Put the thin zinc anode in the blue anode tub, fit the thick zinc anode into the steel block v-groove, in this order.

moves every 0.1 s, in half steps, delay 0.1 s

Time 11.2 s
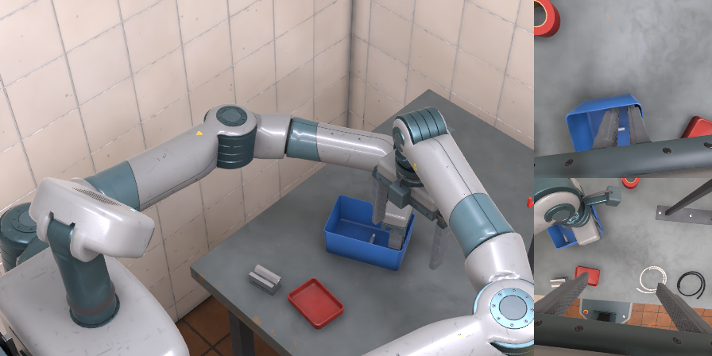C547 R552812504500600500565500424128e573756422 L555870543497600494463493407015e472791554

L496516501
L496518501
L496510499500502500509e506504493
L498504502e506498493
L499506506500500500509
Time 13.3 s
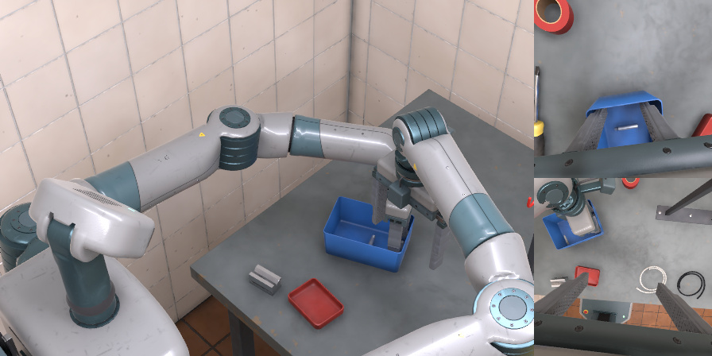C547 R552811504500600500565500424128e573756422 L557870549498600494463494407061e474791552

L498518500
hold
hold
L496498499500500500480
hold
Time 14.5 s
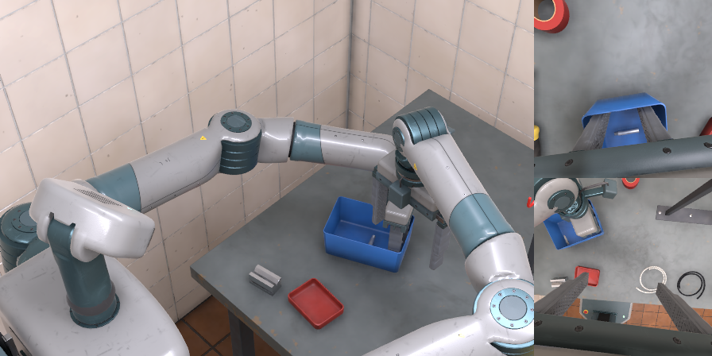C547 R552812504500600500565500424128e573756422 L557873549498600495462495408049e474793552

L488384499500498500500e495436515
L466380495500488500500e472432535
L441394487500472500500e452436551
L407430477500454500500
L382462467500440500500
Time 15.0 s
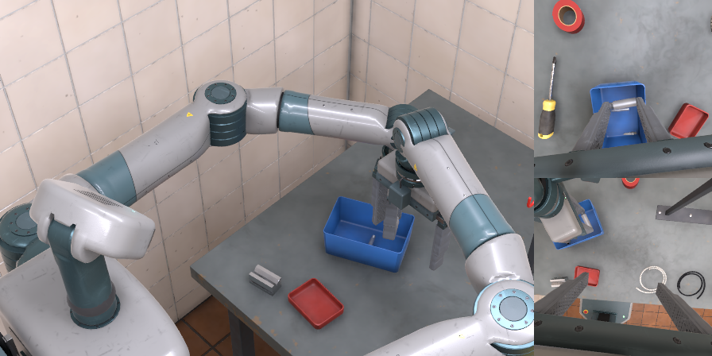C547 R552812504500600500565500424128e573756422 L552852548499600496471496404049e469780559

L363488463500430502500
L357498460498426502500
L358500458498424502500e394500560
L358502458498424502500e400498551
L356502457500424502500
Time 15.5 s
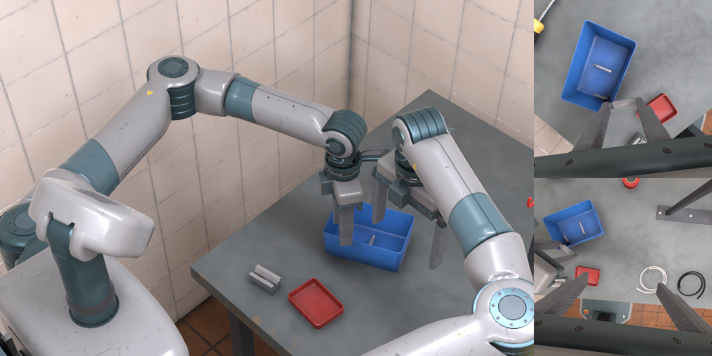C547 R552812504500600500565500424128e573756422 L524849541502600497521497402049e447777574

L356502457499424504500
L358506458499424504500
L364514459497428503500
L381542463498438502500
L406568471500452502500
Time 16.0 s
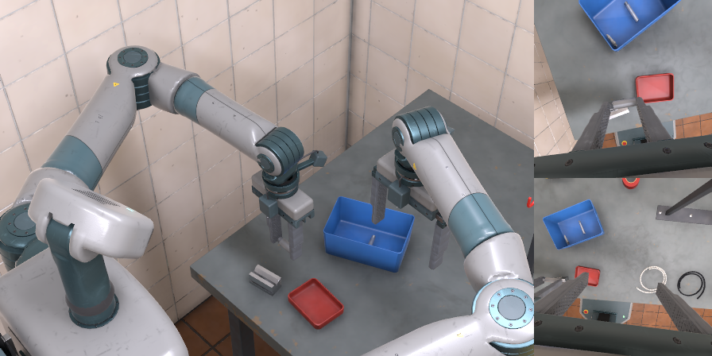C547 R552811504500600500565500424128e573756422 L496851533503600498567497426049e427777583

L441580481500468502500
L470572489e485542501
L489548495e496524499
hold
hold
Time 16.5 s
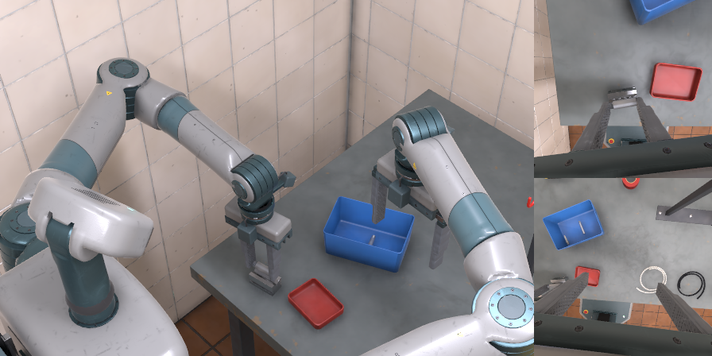C547 R552812504500600500565500424128e573756422 L486864530502600499580498440049e420786584

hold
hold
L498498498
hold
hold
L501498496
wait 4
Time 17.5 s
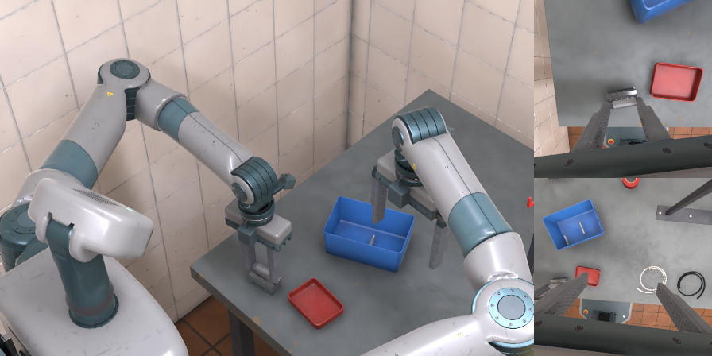C547 R552812504500600500565500424128e573756422 L486865530502600499580497440049e420786584

L498508498
L498518498
L498524498
L500520498
L500512498
hold
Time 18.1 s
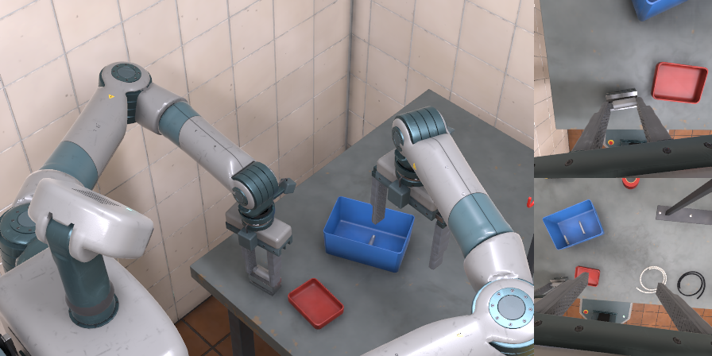C547 R552812504500600500565500424128e573756422 L486868530502600499580498439049e420788584

hold
L497502497500500500512
hold
L498500498
hold
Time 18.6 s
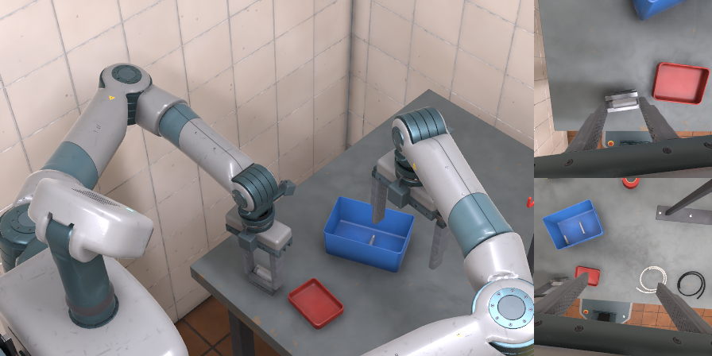C547 R552812504500600500565500424128e573756422 L486869530502600499580497440061e420789584

L500496498500500500503
L500482498
L500462498500500500507
L498438498
L498418498500500500505
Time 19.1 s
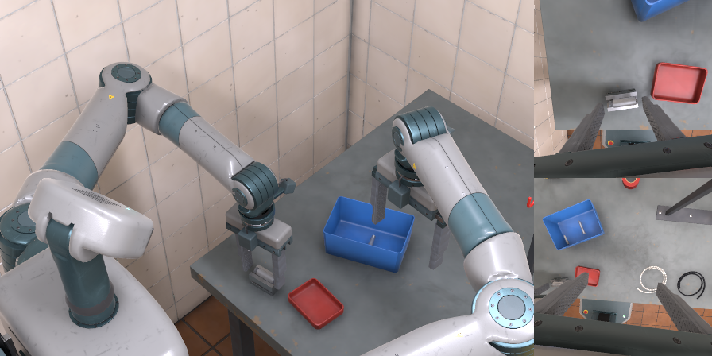C547 R552812504500600500565500424128e573756422 L486867530502600499580497440071e420788584

L498406498
L498404498500500500504
Re499500504 L498416498e502448500
L498432498
L498456498
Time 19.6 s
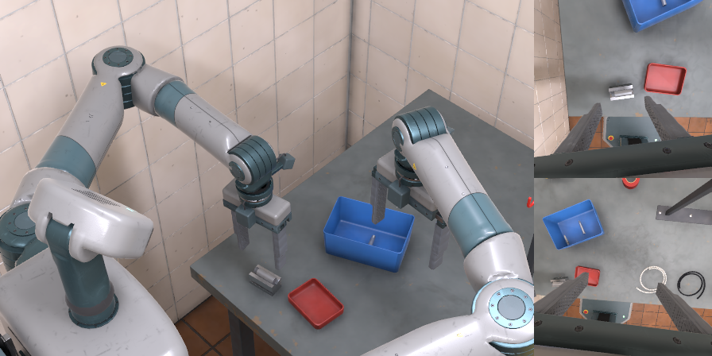C547 R552812504500600500565500424128e573756422 L486849530503600499580497440080e419778585

hold
hold
hold
hold
hold
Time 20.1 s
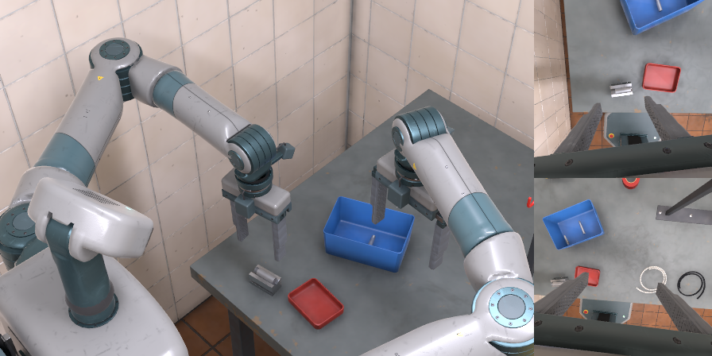C547 R552812504500600500565500424128e573755422 L486844530503600499580497440080e419774585

hold
hold
hold
hold
hold
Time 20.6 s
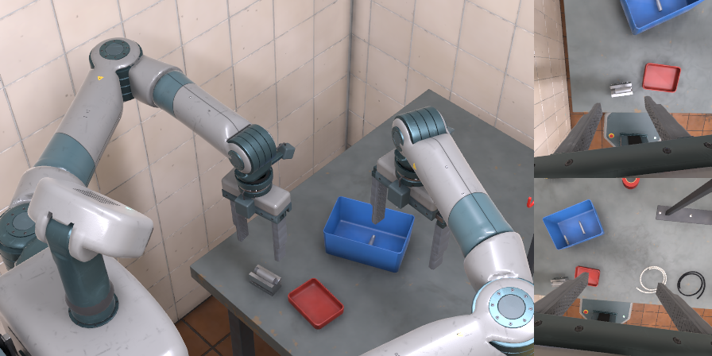C547 R552811504500600500565500424128e573755422 L486844530502600499580497440080e420774585

done
